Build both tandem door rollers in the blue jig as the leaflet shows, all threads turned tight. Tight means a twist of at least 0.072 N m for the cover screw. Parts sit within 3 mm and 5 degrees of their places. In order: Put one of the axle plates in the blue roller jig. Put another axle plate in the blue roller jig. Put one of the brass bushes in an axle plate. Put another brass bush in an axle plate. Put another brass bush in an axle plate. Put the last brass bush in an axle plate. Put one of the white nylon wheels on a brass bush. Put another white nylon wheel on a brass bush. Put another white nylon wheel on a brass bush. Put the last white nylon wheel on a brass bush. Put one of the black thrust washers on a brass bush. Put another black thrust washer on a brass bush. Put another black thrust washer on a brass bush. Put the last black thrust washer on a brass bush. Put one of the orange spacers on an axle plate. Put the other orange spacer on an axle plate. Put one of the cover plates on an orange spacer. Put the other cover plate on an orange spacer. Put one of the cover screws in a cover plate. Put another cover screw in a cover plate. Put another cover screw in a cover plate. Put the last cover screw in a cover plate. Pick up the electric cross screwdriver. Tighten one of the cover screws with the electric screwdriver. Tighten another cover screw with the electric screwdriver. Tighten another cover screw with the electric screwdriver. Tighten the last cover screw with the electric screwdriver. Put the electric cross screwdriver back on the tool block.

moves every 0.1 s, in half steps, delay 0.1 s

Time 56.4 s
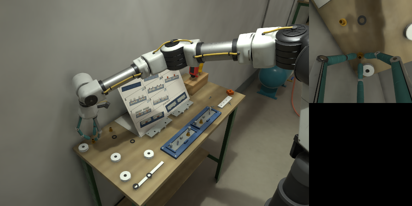C537 R425691443494600506486505401024t500482699i516509699m484509699e519595453

R502508498e492502483
R502518500
R502528502
R502528500
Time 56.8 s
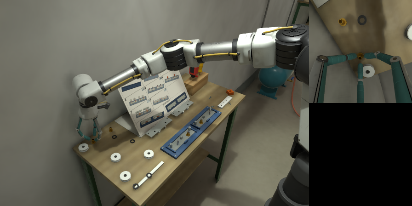C537 R425693443494600506486505401024t500482699i516509699m484509699e519595452

R502524500
R502516498
hold
hold
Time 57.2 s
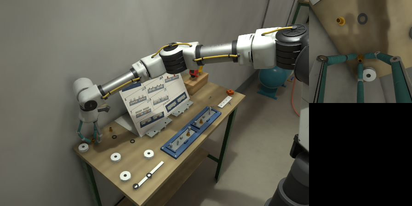C537 R425697443494600506486505401024t500482699i516509699m484509699e518597449

R504498499
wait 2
Rt500504500i496498500m504498500
hold
Rt500504500i496498500m504498500
